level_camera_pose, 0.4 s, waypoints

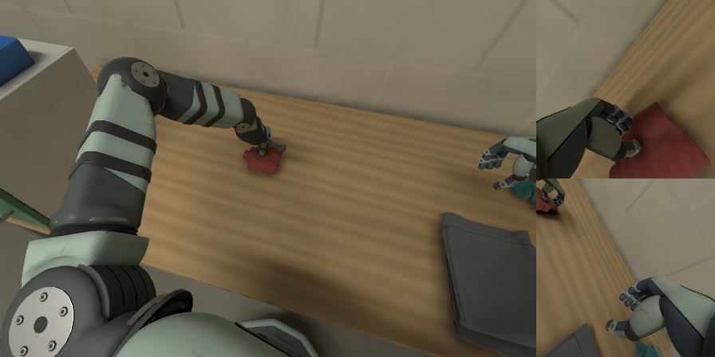R 439 399 293, 0 100 -1, 0 1 100, 36, tips 13 15 104, 18 63 106, 3 63 105, -11 64 102. L -13 611 551, 0 100 0, -21 0 -98, 24, tips 13 -20 104, 17 -56 105, 3 -56 105, -11 -57 102. Base. Head 26 54. Camera 652, 0 82 58, 100 0 0
R610600323500600499500501600036t500500500i500500500m500500500r500500500 L497653388500600500479500402024t500500500i500500500m500500500r500500500 B500500500 E500500

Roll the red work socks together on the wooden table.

L497651389500600502479502402039t501511500i500491501m500492501r500492500
